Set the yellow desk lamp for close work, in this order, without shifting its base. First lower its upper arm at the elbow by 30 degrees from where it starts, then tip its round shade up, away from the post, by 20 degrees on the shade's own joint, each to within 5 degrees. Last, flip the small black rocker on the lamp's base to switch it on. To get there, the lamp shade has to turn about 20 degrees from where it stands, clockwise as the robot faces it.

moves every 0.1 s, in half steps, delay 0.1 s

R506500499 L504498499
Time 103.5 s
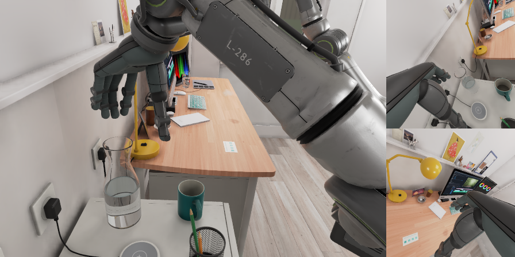C525 R564511539500600500429500570114t518487647i525624648m505625649r485625645l467623622e632524503 L478546358500600500571500430114t518513647i525376648m505376649r485375645l467377622e555537302

R506496499e499494496 L504494499
R504484499e499484496 L504482499e498484502
R504468499e499468496 L504466499e498468502
R506450499e504444489 L504448499e501448506
R506434499e524402456 L504432499e504432511
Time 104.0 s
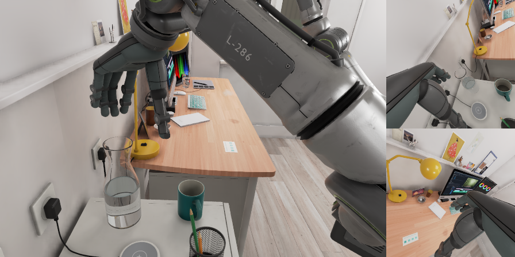C525 R564509539500600500429500570114t518487647i525624648m505625649r485625645l467623622e632522502 L478544358500600500571500430114t518513647i525376648m505376649r485375645l467377622e555535302

R506430501e525398454 L504428501e504428511
R506428499e521402461 L504428501e504428509
R506432499e509424482 L504432499e501432506
R502436502e501434494 L502434502e499434504
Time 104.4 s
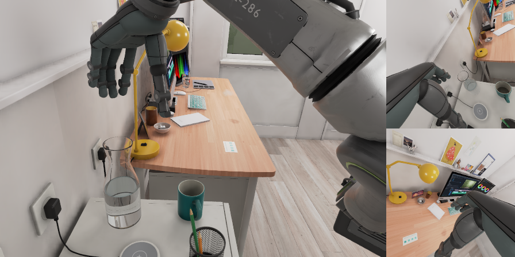C525 R565499539501600500429501570114t518487647i525624648m505625649r485625645l467623622e635507497 L478534358500600500571500430114t518513647i525376648m505376649r485375645l467377622e556525303

R502438502e496442501 L502436502e498438502
R504438499e495444503 L504436501e498438500
R506438499e496442501 L506436499e498440500
R506442499e484464522 L506440499e495444497
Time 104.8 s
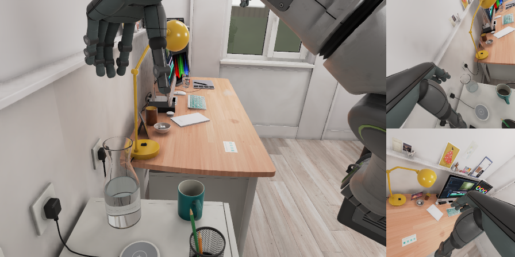C525 R564489539500600500429500570114t518487647i525624648m505625649r485625645l467623622e635497497 L478524358500600500571500430114t518513647i525376648m505376649r485375645l467377622e556515303

R506454499e470492545 L504452499e490458492
hold
L502486502
hold
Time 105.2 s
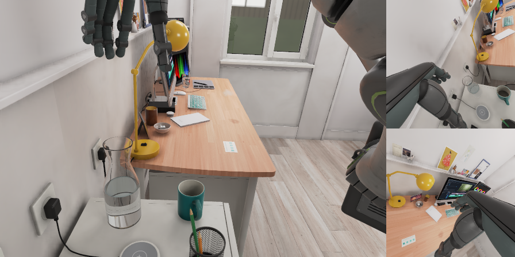C525 R564481539500600500429500570114t518487647i525624648m505625649r485625645l467623622e632493502 L478516358500600500571500430114t518513647i525376648m505376649r485375645l467377622e555508302

R507498496
hold
hold
hold
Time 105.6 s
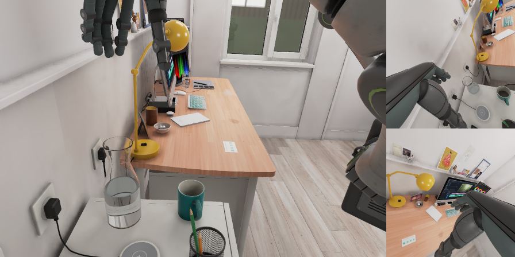C525 R564481539500600500429500570114t518487647i525624648m505625649r485625645l467623622e632494503 L478516358500600500571500430114t518513647i525376648m505376649r485375645l467377622e555507302

hold
Lt517490503i501493497m500497500
Lt554458497i502479490m500483497r499492498l499498499
Lt570422477i505463477m500468491r498479492l496495497
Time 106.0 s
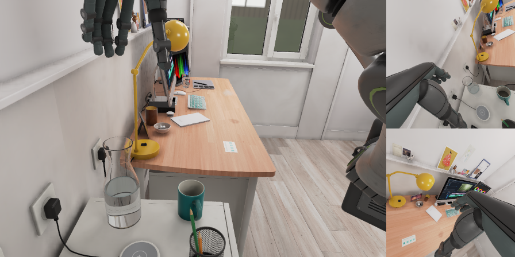C525 R564481539500600500429500570114t518487647i525624648m505625649r485625645l467623622e632494503 L478516358500600500571500430114t521511648i525375648m505375649r485375645l467377622e555507302

Lt549399453i506462473m500457481r495462479l491487490
Lt502404445i505470474m501461477r495465477l488479481
Lt478438462i502486485m501479485r497481486l490484485
Lt478473485i501494493m500492492r499493493
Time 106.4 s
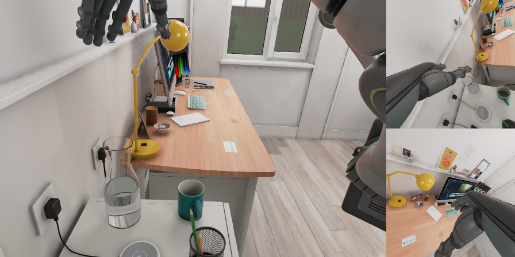C525 R564481539500600500429500570114t518487647i525624648m505625649r485625645l467623622e632494503 L478516358500600500571500430056t593407605i531336624m505329632r481339627l459366615e555507302

Lt488495501i501502502m500506505r500499499
Lt494507511i502509508m500556525r501520513l500505504
Lt487516517i503519516m501615503r505585519l506547519
Lt478522518i502529519m501617454r508619477l517589497
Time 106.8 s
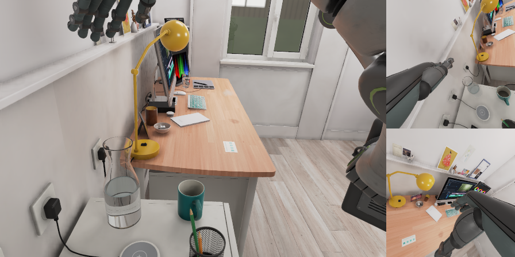C525 R564481539500600500429500570114t518487647i525624648m505625649r485625645l467623622e632494503 L478516358500600500571500430027t569381594i532337624m505336636r480336624l454360609e555507302

Lt474519511i502520512m501571432r507593435l518588456
Li501512506r504540437l507548440
Lt491505500i500506502m500502484r501505470l505509461
Lt498503502m500500492r500500492l504498487
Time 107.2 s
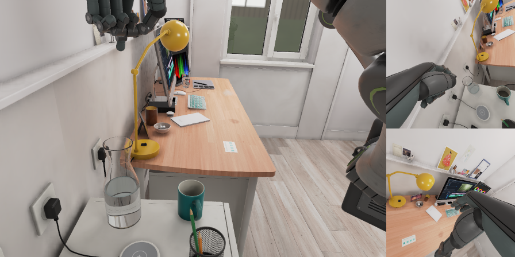C525 R564481539500600500429500570114t518487647i525624648m505625649r485625645l467623622e632494503 L478516358500600500571500430000t541404612i535364643m507453585r488456580l470458579e555507302

Lt500502501i499503501m500499494r500499494l501499496
L502504508503502505500t500502501i500501500
L500512518508506511500
L495520536512508518500
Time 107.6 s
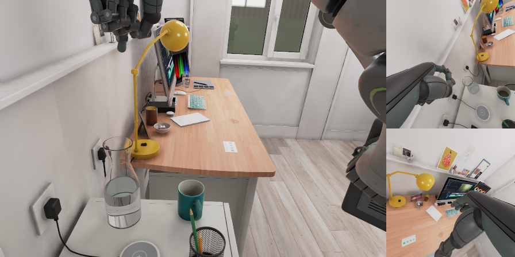C525 R564481539500600500429500570114t518487647i525624648m505625649r485625645l467623622e632493503 L478516358500600500571500430000t539407613i534369644m507452577r488456571l474456565e555507302

L491526549515510522500
L490528563515512525500
L491526577514512528500
L491522587512512530500e401614514
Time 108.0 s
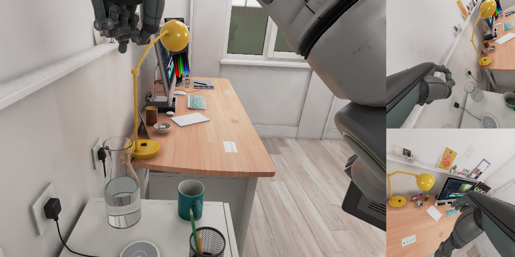C525 R564481539500600500429500570114t518487647i525624648m505625649r485625645l467623622e632493503 L475520365490599507567512427000t539407613i534369644m507452576r488455570l474455565e548519297

L489516588510510529500e395610537
L489510588509508527500e393602554
L488504590507506525500e391596577
L487502598505506525500e389588598
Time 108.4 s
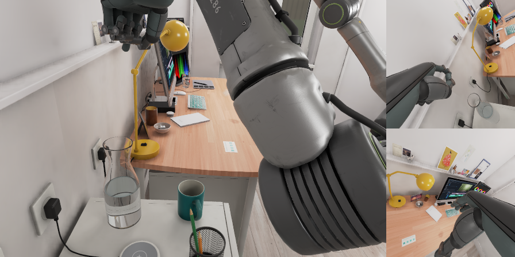C525 R564481539500600500429500570114t518487647i525624648m505625649r485625645l467623622e632493502 L472523378476596513560526425000t539407613i534369644m507452576r488455570l474455565e533536300

L489500608501504526500e388582621
L489496618501502526500
L490494624499500527500
L492492630499500525500
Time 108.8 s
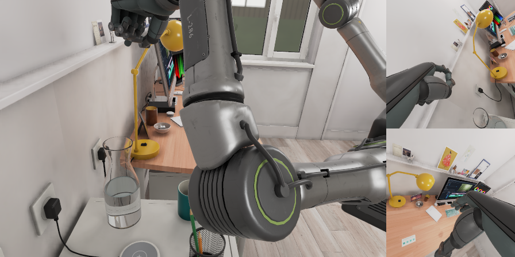C525 R564481539500600500429500570114t518487647i525624648m505625649r485625645l467623622e632494503 L469524394463592516554535424000t539407613i534369644m507452576r488455570l474455565e517549315

L494490632497498525500
L497490635495496526500
L499488637495494527500
L502488640495494527500
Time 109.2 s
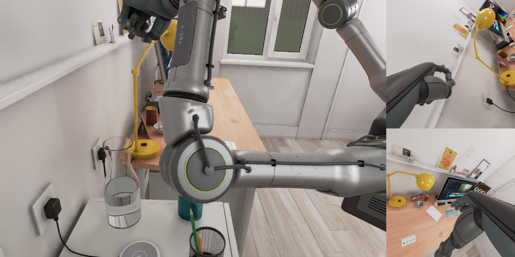C525 R564481539500600500429500570114t518487647i525624648m505625649r485625645l467623622e632494503 L466523414452586514550541424000t539407613i534369644m507452576r488455570l474455565e504557342

L502490642495492527500
L504494644495490527500
L505498646496490529500
L507504647498488529500
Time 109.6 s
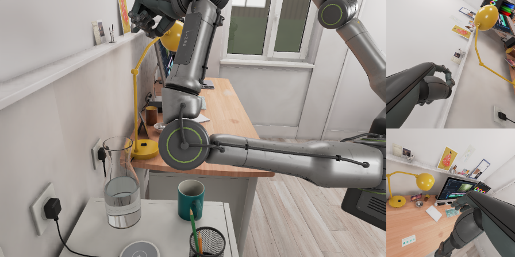C525 R564481539500600500429500570114t518487647i525624648m505625649r485625645l467623622e632494503 L465521435440579510547546424000t539407613i534369644m507452576r488455570l474455565e499563373

L510510649498488531500
L512516653498486533500
L513524655499486535500
L513532656500486539500
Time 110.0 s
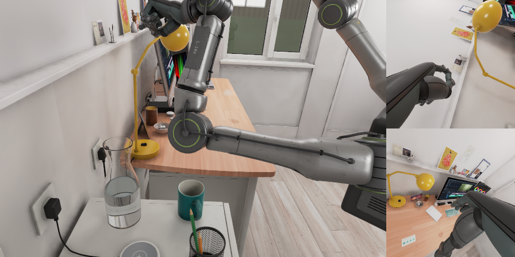C525 R564481539500600500429500570114t518487647i525624648m505625649r485625645l467623622e631494503 L465522458428569505544552427000t539407613i534369644m507452576r488455570l474455565e505572403

L513542655501488545500
L511552647504488548500
L510556633504490550500
L508554609505492546500
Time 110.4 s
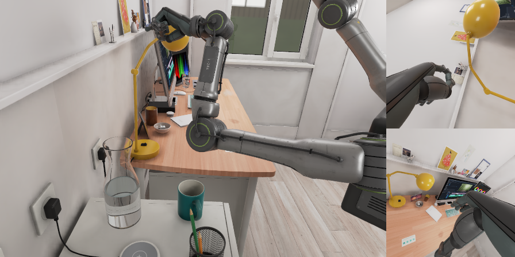C525 R564481539500600500429500570114t518487647i525624648m505625649r485625645l467623622e631494503 L465526482415553500538561430000t539407613i534369644m507452576r488455570l474455565e518587428

L508544580504496538500
L505528546
hold
hold
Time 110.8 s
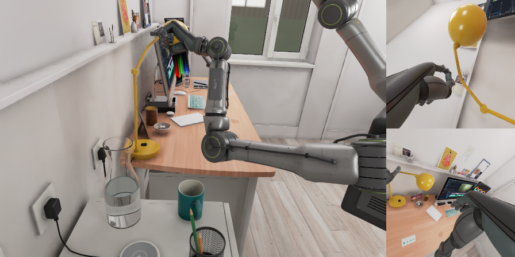C525 R564481539500600500429500570114t518487647i525624648m505625649r485625645l467623622e631494503 L466533497406535498527568432000t539407613i534369644m507452576r488455570l474455565e530603437

hold
hold
hold
hold
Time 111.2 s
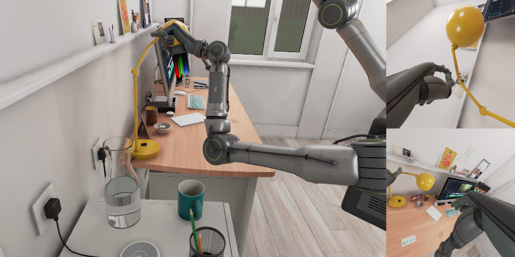C525 R564481539500600500429500570114t518487647i525624648m505625649r485625645l467623622e631494503 L466534498405533498525569432000t539407613i534369644m507452576r488455570l474455565e531604438

hold
L504496497
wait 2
L492506502
L483516506
L483524507
L492526510498500502500
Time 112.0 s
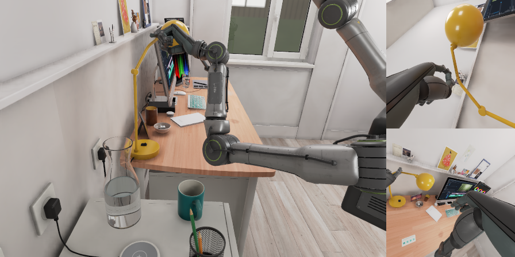C525 R564481539500600500429500570114t518487647i525624648m505625649r485625645l467623622e631494503 L464535498405533498525569432000t539407613i534369644m507452576r488455570l474455565e531605437

L502522510495500505500
L510520510489500508500
L513516512486500511500
L513516514482500514500
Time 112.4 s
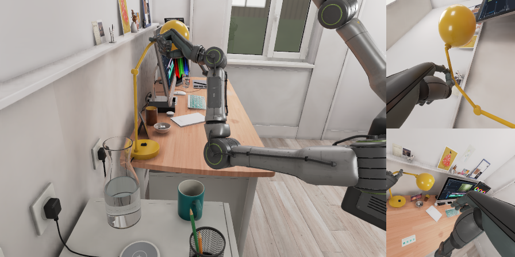C525 R564481539500600500429500570114t518487647i525624648m505625649r485625645l467623622e631494503 L464538499405530497523568430000t539407613i533368644m507452576r488455570l474455565e532608437

L513518516478500515500
L513520516475500517500i502502501
L513520514475500517500
L513520514475500517500
